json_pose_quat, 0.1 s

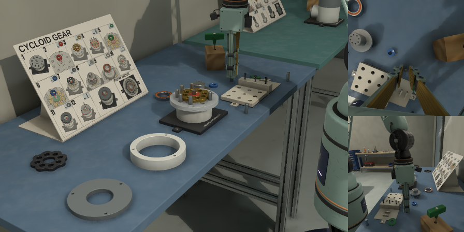R 441 -337 43, 0 0 -100, -15 -99 0, 21. Base. Camera 363 1304 653, 16 -88 -44, -99 -17 -2
{"arm": {"position": [0.441, -0.337, 0.043], "rotation": [0.000, 0.997, -0.073, -0.001], "gripper": 0.021}, "base": [0.000, 0.000, 0.000]}

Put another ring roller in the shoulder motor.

{"arm": {"rotation": [0.001, 0.997, -0.073, 0.000], "gripper": 0.000}}
